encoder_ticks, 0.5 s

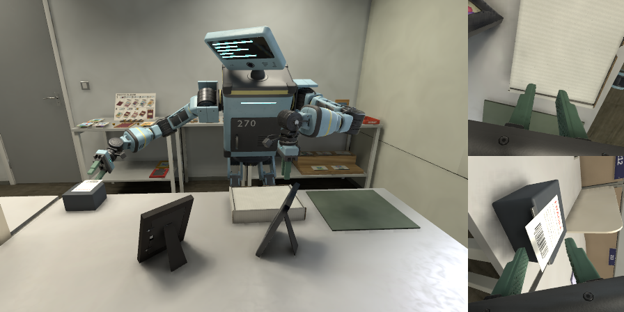R joints 160 136 -128 83 115 -34 -157, 314 -756 91, 89 -18 -41, 42 -1 91, 50. L joints 106 21 -81 95 80 -96 -16, 499 63 162, 1 0 -100, -100 -3 -1, 28. Torso joints 412. Base. Camera 1368 -174 536, -95 4 -32, 5 100 0
3873,3594,596,2989,3361,1666,257,50,3249,2293,1131,3132,2964,956,1868,28,412,0,0,2048

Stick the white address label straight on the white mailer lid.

3875,3590,592,2988,3359,1668,261,10,3249,2293,1131,3132,2964,957,1868,28,412,0,0,2048
